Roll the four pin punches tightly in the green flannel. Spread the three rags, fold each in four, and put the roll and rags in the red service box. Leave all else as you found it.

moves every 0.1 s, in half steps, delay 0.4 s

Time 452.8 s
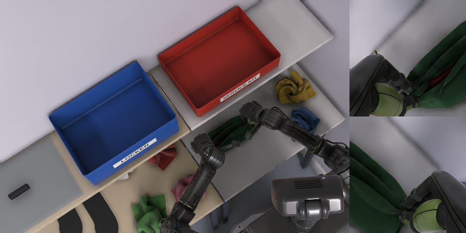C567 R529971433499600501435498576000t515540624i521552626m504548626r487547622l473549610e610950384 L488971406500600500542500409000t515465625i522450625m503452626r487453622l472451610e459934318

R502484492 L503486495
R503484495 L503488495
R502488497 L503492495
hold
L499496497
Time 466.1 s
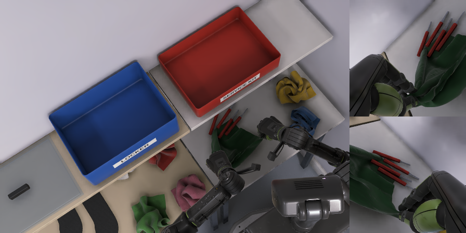C567 R543958411493600507432490572000t515541624i521552626m504548626r487547622l473549610e627950373 L503957384496600509539510408000t516463625i522450626m503452626r487453622l472451610e457937310

R519524467497500498500 L521522466497500498500
R517518473497500496500 L516518475497500498500
R511512481 L511512481
R505506491 L506506490498500499500
hold
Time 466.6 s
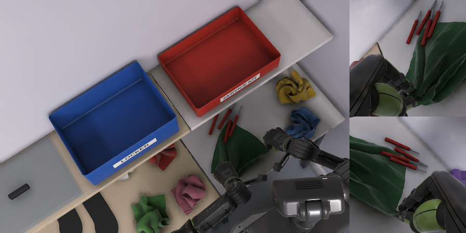C567 R550965401496600504432494573000t515541624i521552626m504548626r487547622l473549610e636949364 L508964374497600505539506408000t516463625i522450626m503452626r487453622l472451610e460941305

hold
hold
hold
hold
R498500499
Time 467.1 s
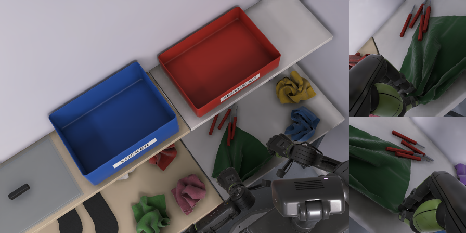C567 R552968397497600503432496573000t515541624i521552626m504548626r487547622l473549610e639948360 L511967370499600503539504408000t516464625i522450626m503452626r487453622l472451610e462943303

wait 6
Lt503471487i498513494m502505496r500496500l499497500
Lt501491495i499495500m501491499r499487501l498487501
Lt499509499i500484500m500482500r500479500l499480500
Lt499515500i499482500m500478501r500484500l501479500
Lt499519502i498483499m501484500r501492499l502489499
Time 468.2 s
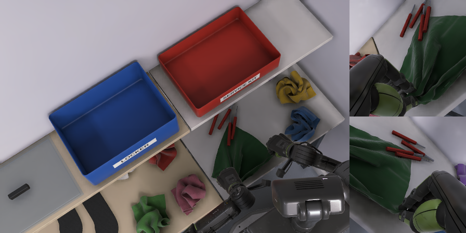C567 R552968397498600503432496573000t515541624i521552626m504548626r487547622l473549610e639948360 L511967370499600503539503408000t516464625i522450626m503452626r487453622l472451610e462943303

Lt500509501i499492500m501493500r500494499l502495499
Li499498499m500500499
Lt500499500m500501500r500496500
Li500501500
Li500501500
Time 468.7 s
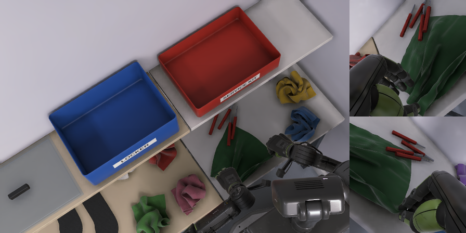C567 R552968397498600503432496573000t515541624i521552626m504548626r487547622l473549610e639948360 L511967370499600503539503408029t515474624i522431626m504430626r487434622l472428610e462943303

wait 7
L500500500
hold
L498500499
hold
hold
L497490501
L493480501
L486472504e485488510
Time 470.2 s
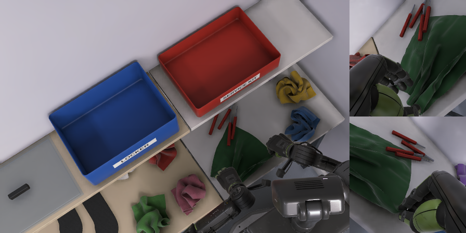C567 R552968397498600503432496573000t515541624i521552626m504548626r487547622l473549610e639948360 L511967370499600503539503408032t515476625i521430625m504430625r487429621l473428609e462943303

L478470506502502501500e479482509
L475472509502504501500
L471474511503504499500
L467478514503504499500
L466482515503506502500
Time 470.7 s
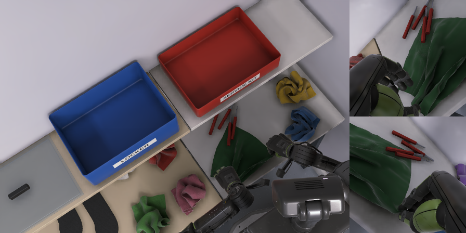C567 R552968397498600503432496573000t515541624i521552626m504548626r487547622l473549610e639948360 L510964371499600503539504408032t515476625i521430625m504430625r487429621l473428609e460941304

L465482517503506502500
L465482517503506502500
L472486514503506502500
L482490508
L491494504
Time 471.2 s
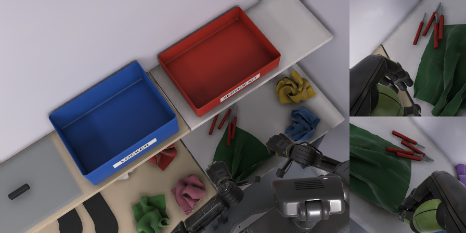C567 R552968397498600503432496573000t515541624i521552626m504548626r487547622l473549610e639948360 L501958374498600506535506406032t515476625i521430625m504430625r487429621l473428609e454936303

hold
hold
hold
hold
hold
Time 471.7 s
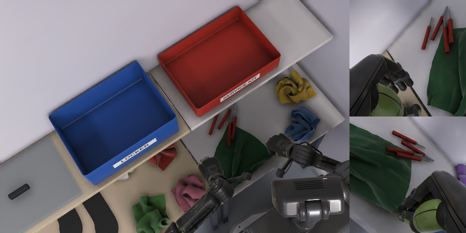C567 R552968397498600503432496573000t515541624i521552626m504548626r487547622l473549610e639948360 L495955378497600508531508405032t515476625i521430625m504430625r487429621l473428609e450932301

R501506498
R502514497
R505520496
R506526494
R505522496499500502500
R505516496
R501508498500500500500
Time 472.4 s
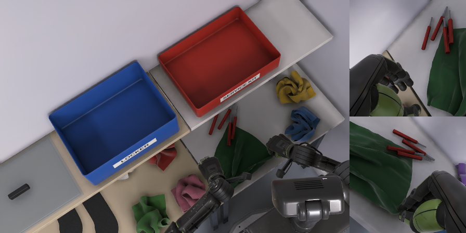C567 R552970397498600503432496573000t515541624i521552626m504548626r487547622l473549610e640948359 L495955378497600508531508405032t515476625i521430625m504430625r487429621l473428609e450932301

hold
hold
R501498498
hold
hold
